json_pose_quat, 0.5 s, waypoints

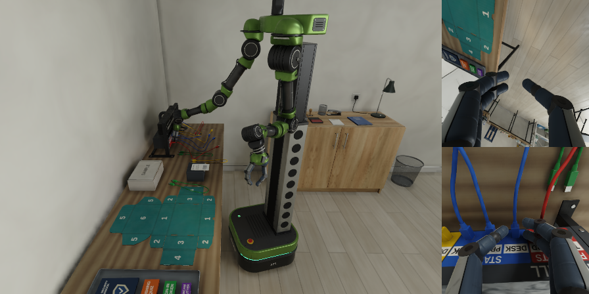R 596 -487 865, 24 -4 -97, 21 98 1, 23, tips 0 -20 146, 12 20 147, -12 19 146. L 282 427 1021, 33 34 -88, -94 6 -33, 22, tips 0 20 146, 12 -19 147, -12 -19 147. Base. Camera 660 1305 1706, -21 -86 -46, -97 24 -1
{"right": {"position": [0.596, -0.487, 0.865], "rotation": [0.123, 0.103, 0.987, -0.010], "gripper": 0.023, "thumb": [0.000, -0.020, 0.146], "index": [0.012, 0.020, 0.147], "middle": [-0.012, 0.019, 0.146]}, "left": {"position": [0.282, 0.427, 1.021], "rotation": [0.247, -0.685, 0.685, 0.005], "gripper": 0.022, "thumb": [0.000, 0.020, 0.146], "index": [0.012, -0.019, 0.147], "middle": [-0.012, -0.019, 0.147]}, "base": [0.000, 0.000, 0.000]}

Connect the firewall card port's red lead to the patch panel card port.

{"right": {"position": [0.544, -0.460, 0.966], "rotation": [0.227, 0.323, 0.914, 0.091], "thumb": [0.000, -0.021, 0.146], "middle": [-0.012, 0.020, 0.147]}, "left": {"position": [0.281, 0.427, 1.021], "rotation": [0.247, -0.685, 0.685, 0.004]}}
